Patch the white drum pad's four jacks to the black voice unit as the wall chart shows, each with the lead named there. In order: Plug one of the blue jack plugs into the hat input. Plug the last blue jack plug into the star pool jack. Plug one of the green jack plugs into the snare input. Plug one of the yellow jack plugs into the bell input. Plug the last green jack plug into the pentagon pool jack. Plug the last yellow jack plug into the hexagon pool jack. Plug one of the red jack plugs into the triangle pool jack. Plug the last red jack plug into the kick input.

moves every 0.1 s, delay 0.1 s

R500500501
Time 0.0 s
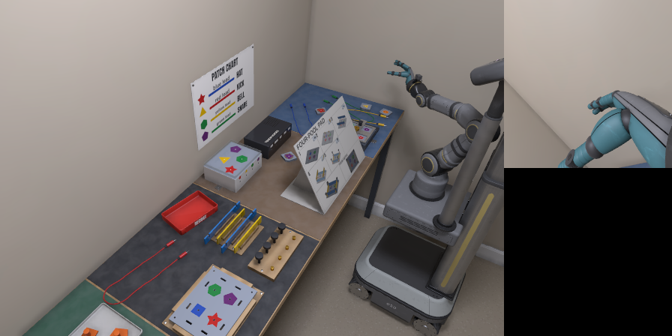C540 R656699662416485553554489583081t513490603i518589604m503590605e704702542

R500499501
R500495501e500495500
R499490501e500489500
R499484501e500482500
R499478501e500477500
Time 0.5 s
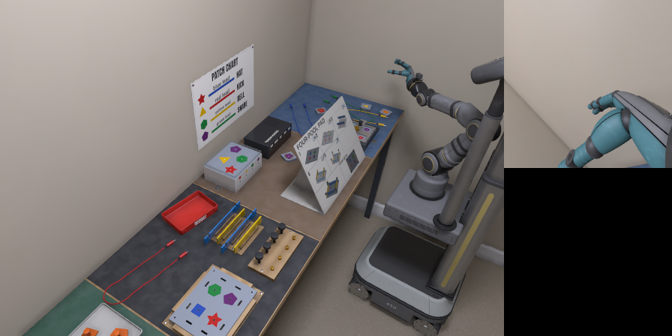C540 R656697662416485553554489583081t513490603i518589604m503590605e704701542

R499472501e500474500
R500466501e501473499
R500466501e501473499
R500470501e500473500
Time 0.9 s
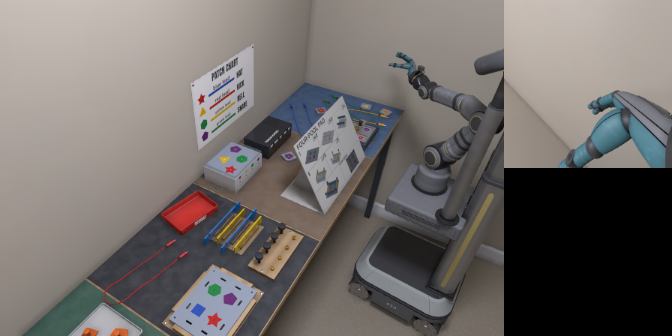C540 R656688662416485553554489583081t513490603i518589604m503590605e704694542

R499472501e500473500
R499473501e500473500
R499473501e500473500
R500472501e500473500
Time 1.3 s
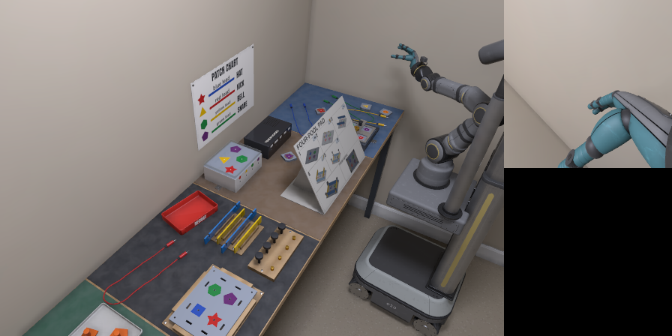C540 R656679662416485553554489583081t513490603i518589604m503590605e704685542

R500473501e500472500
R500472501e500472500
R499473501e500472500
R499473501e500472500
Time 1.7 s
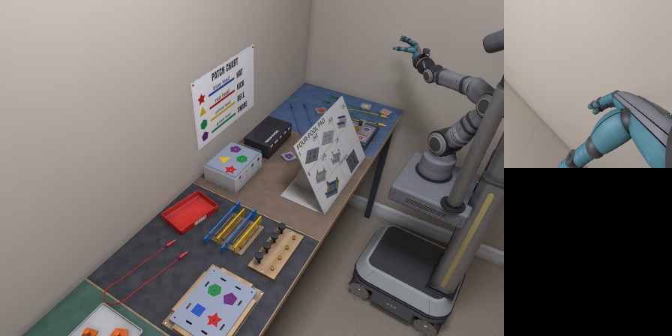C540 R656670662416485553554489583081t513490603i518589604m503590605e704676542

R499473501e500472500
R500472501e500472500
R500473501e500472500
R500473501e500472500
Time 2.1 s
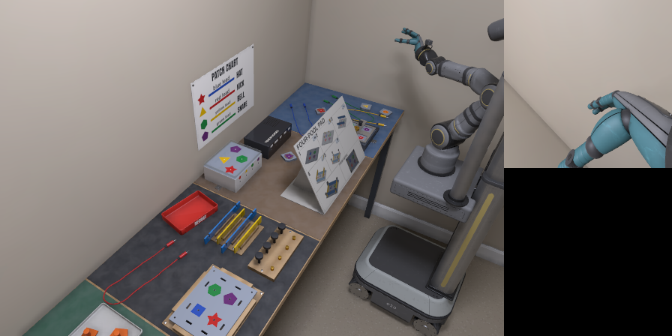C540 R656661662416485553554489583081t513490603i518589604m503590605e704667542

R499472501e500472500
R499472501e500472500
R499472501e500472500
R500472501e500472500
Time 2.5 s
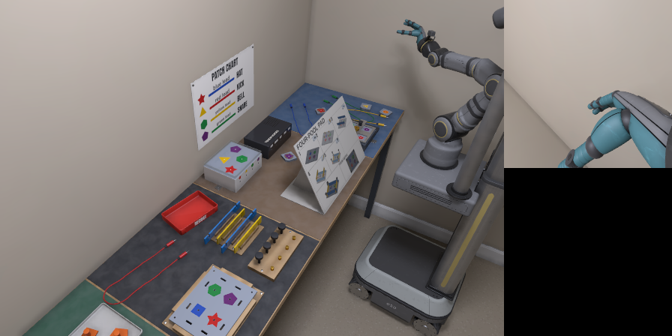C540 R656654662416485553554489583081t513490603i518589604m503590605e704658542

R500472501e500472500
R500472501e500472500
R499475502e499471501
R499479502e499472501
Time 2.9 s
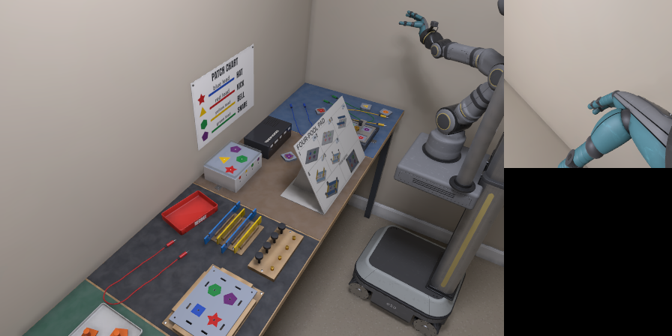C540 R656645662416485553554489583081t513490603i518589604m503590605e704649542

R499486502e499479501
R500492501e500488500
hold
hold
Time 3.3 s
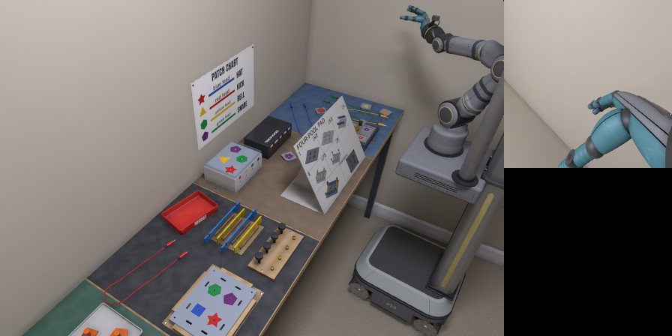C540 R656639662416485553554489583081t513490603i518589604m503590605e704642542

R499499501
hold
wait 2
B504499501
B514498504
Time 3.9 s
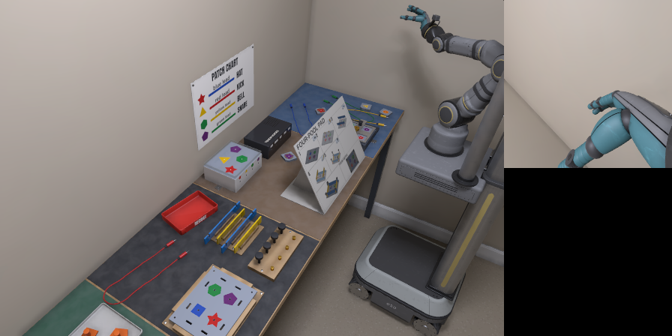C540 R656639662416485553554489583081t513490603i518589604m503590605e704642542

B529496507
B543494511
B553493514
B558493515
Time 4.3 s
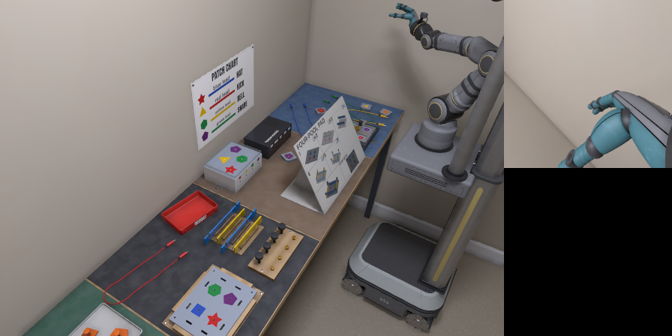C540 R644639670415485550552489585081t513490603i518589604m503590605e696642550

B558493515
B552493513
B542494511
B529496508
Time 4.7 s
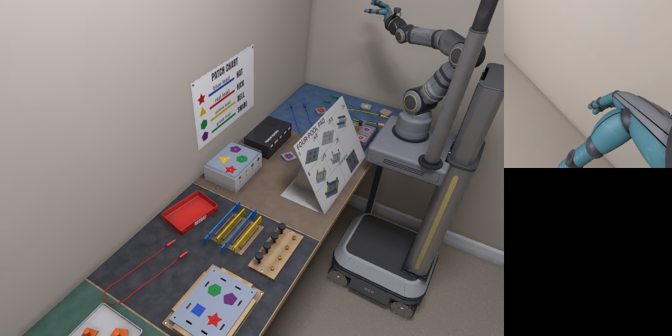C540 R622639684413485547549489587081t513490603i518589604m503590605e679642565

B514498504
hold
hold
hold
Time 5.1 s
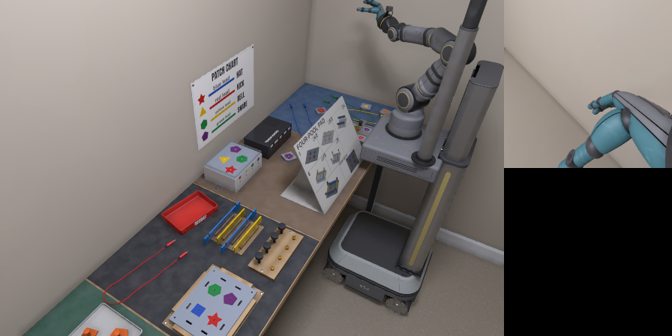C540 R617639686412485546548489587081t513490603i518589604m503590605e674642570

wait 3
Ri501500500m501500500
Ri502500500
Rm502500500
hold
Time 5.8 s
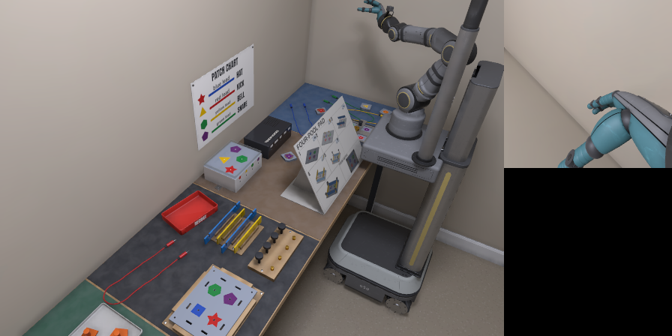C540 R617639686412485546548489587081t513490603i519589604m504590605e674642570

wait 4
R499501502500500499500
R499503504500501497500
R498506507499502494500
R497509511499503491500e497496507
R496513514498504487500e496495510
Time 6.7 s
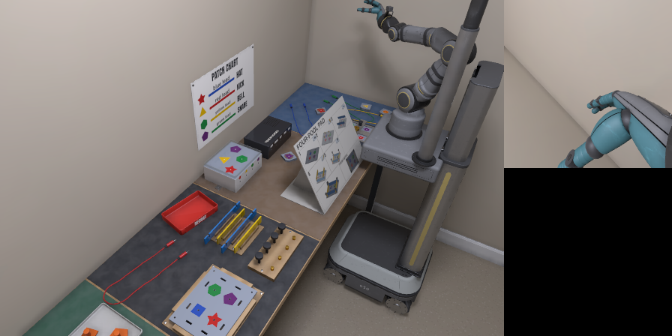C540 R617640687412487547548488587081t513490603i520589604m505590605e673642571

R495518518498505483500e495493514
R493523521497506478500e492492516
R492529523496505474500e490491519
R490534525496504470500e488491522
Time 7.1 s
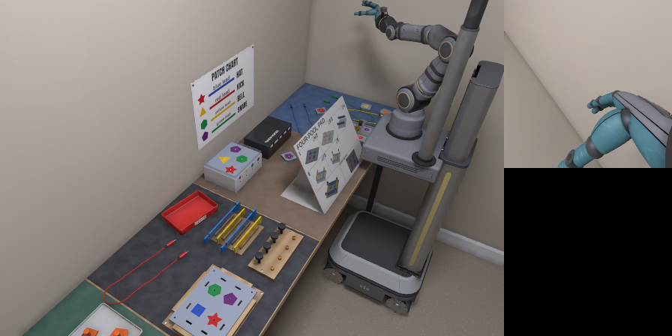C540 R616645692414503551550481585081t513490603i520589604m506590605e672640575

R489539525495502467500e487491525
R488544525494500464500e485491528
R486548524493497461500e484492530
R484552521492493459500e483493533
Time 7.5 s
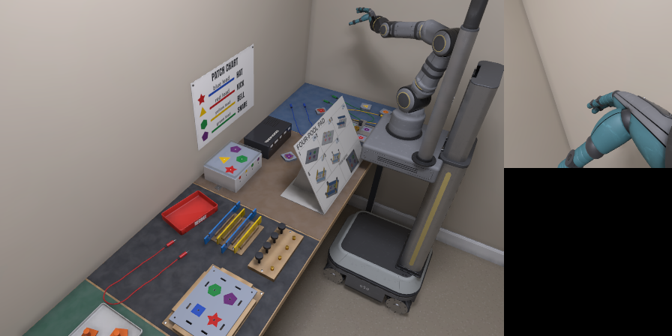C540 R613656699421530554546470584081t513490603i520589604m506590605e668637582

R482556518492488458500e482494535
R480559515492484457500
R479560511493479458500
R478561508493475459500
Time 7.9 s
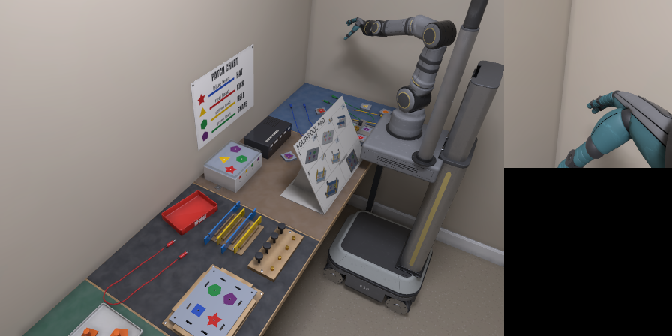C540 R608676706442570542519461590081t513490603i520589604m506590605e662634593

R476560504494471462500
R474558500495466465500e477505539
R472555498497463469500e478508538
R472552496499460473500e480510539
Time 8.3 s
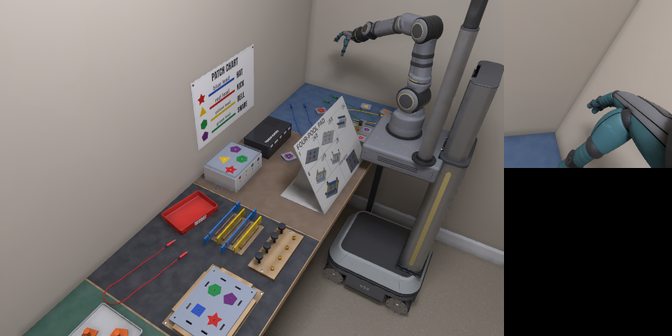C540 R603694707465590525482468593081t513490603i520589604m506590605e655635606

R470549494501458477500e481513538
R469545494503458481500e481514536
R469542494505458485500e482516534
R470538494507459490500e483517532
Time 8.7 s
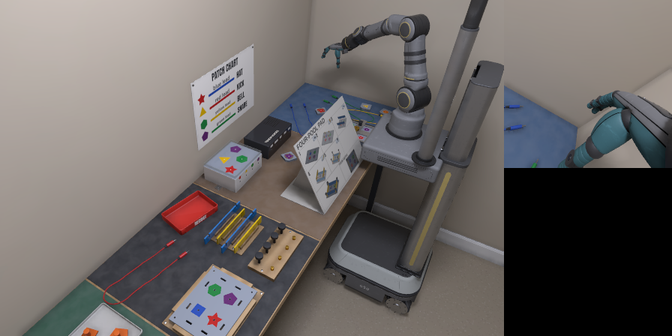C540 R594711705486598513437481575081t513490603i520589604m506590605e649638618

R471535494508461493500e484518530
R471530495510463497500e486518528
R473527496511466499500e487518525
R474523497511469501500e488518523
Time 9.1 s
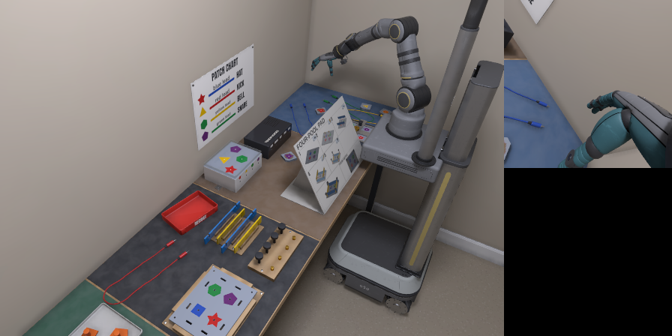C540 R584725703492598516407487534081t513490603i520589604m506590605e643644628

R477520498511473503500e490517520
R479517499511477504500e491515517
R483514499510481504500e493513514
R485511500509485504500e494511511
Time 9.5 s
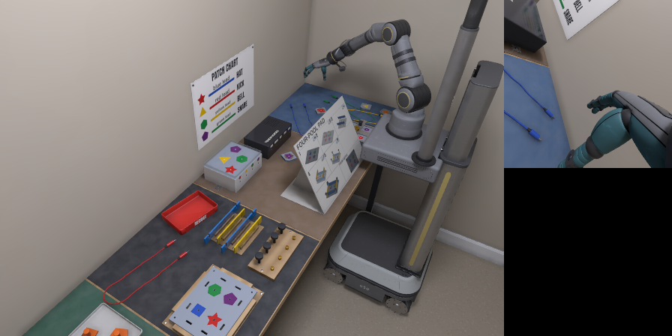C540 R577731702485596523401483505081t513490603i520589604m506590605e640649634

R489508499507488503500e496509509
R492505500505492503500e497507506
R495503500503495502500
hold
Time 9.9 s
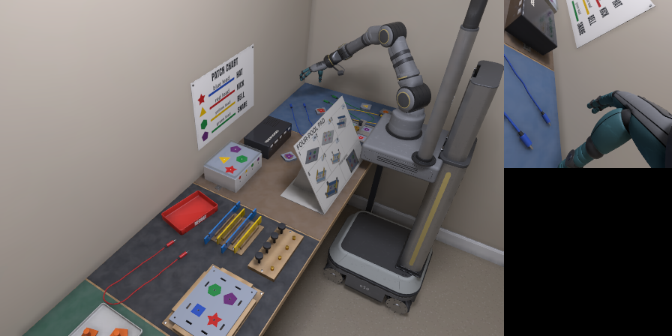C540 R571735702476593529403480485081t513490603i520589604m506590605e638653638

hold
hold
hold
R501508500t500504501i500492501m500495500
R501516500t500510501i500487501m500489500
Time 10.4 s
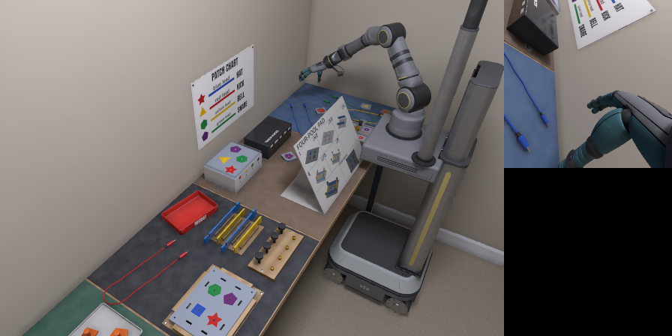C540 R571735702474592530404479483081t513490603i520589604m506590605e638653638

R501524500t500511501i500486501m500488500
R500526500t500513500i500489500m500488500
R500527500t500511500i500489500m500488500
R500527500t500511500i500489500m500488500
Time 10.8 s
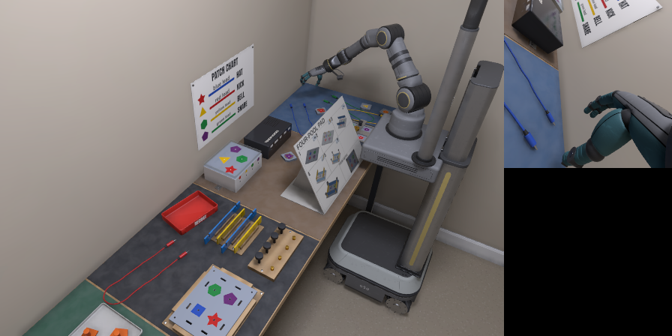C540 R571741702474592530404479483061t513501605i520574606m505577605e637656640

R500527500t500512500i500489500m500488500
R500526500t500511500i500489500m500488500
R500518500t500510500i500494500m500495500
R500510500t500503500i500496500m500495500
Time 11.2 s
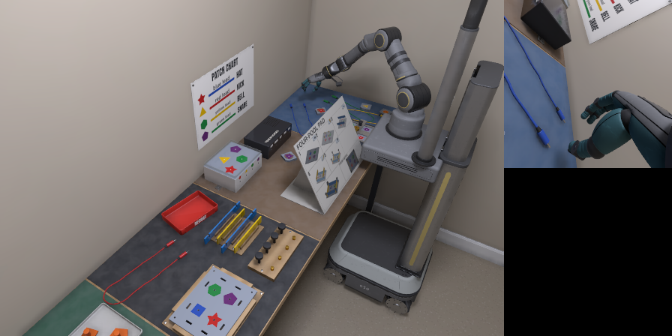C540 R571750702474592530404479483034t513515605i520560606m505562605e636660644

Rt500503500m500496500
Rt500502499i500497499m500498499
Rt501514497i499492498m500493498
Rt500502500i500499500m500499500
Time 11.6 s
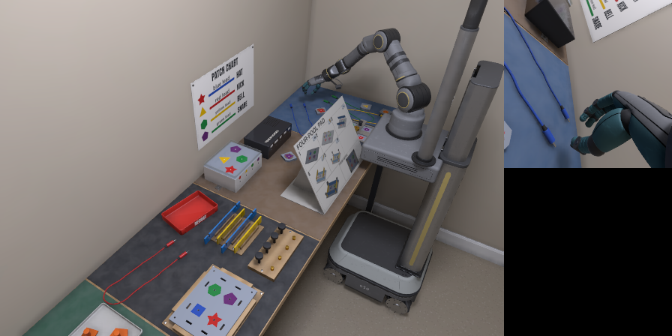C540 R571752702474592530404479483024t513520605i520556605m505557605e636661645

R499504500497500497500t500506499i500498500m500497500
R496512501492501493500t499496501i501504501m500502501
R493520501487502489500
R491524501483503487500
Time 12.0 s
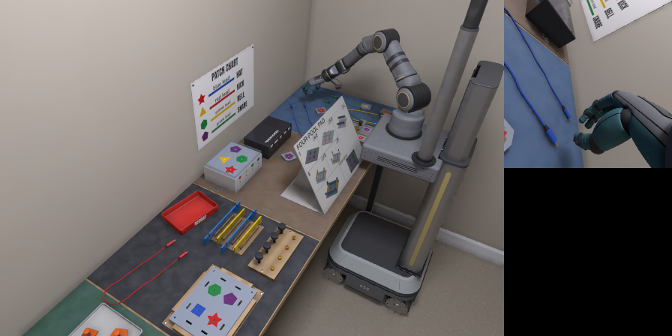C540 R571754702477593527403481484015t513526604i520553605m505554605e635662645

R491528501482503485500
R492532501482503485500
R493534501485502487500
R496532500490502491500
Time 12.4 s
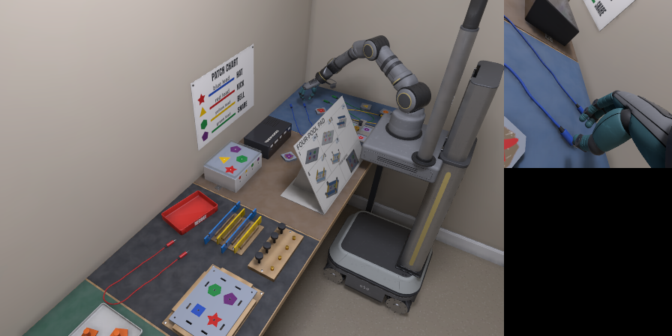C540 R568762702492599509401493489020t512523604i520556605m505556605e627672647

R498525500495501495500
R499515500
hold
hold
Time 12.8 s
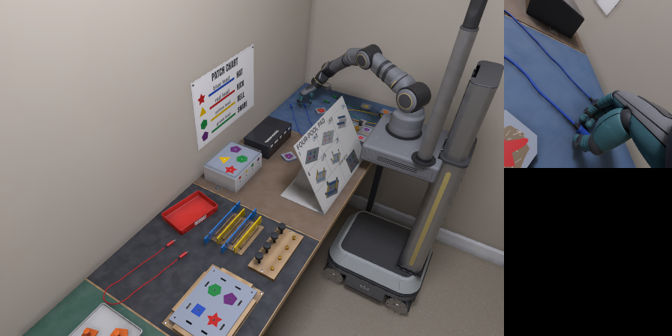C540 R568771702500600500400500491020t512523604i520556605m505556605e623681649

Rt500505500i500495500m500495500
hold
Ri500494500m500495500
Rt500504500i500493500m500495500
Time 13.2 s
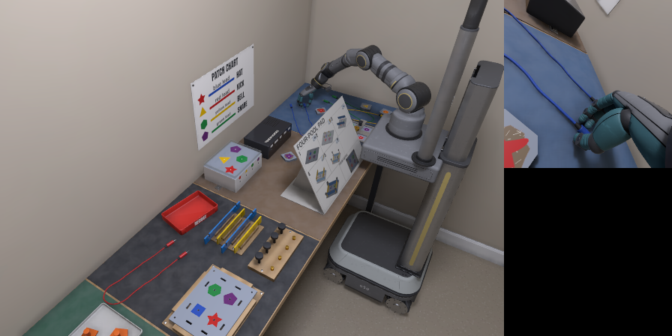C540 R567772702500600500400500491014t512526604i520553606m505552605e623682649

Rt500504500i500493499m500495500
Rt500500501i499492499m500499500
Rt500501499i499496499m500498499
Rt501510496i499496498m499495497
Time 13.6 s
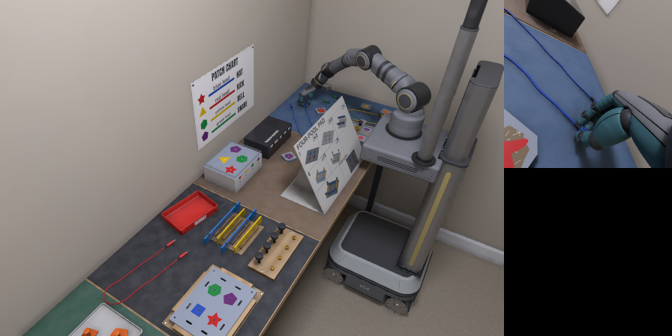C540 R567772702500600500400500491008t513528605i521547606m506549606e623682649

Rt502519493i498493497m499491496
Rt503524490i497490495m499489494
Rt503522491
Ri498489496
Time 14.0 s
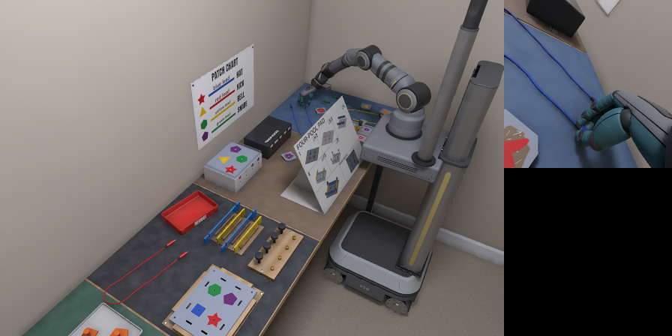C540 R567772702500600500400500491005t513530604i520547605m505548605e623682649

Rt502521491
hold
Ri497488495
hold
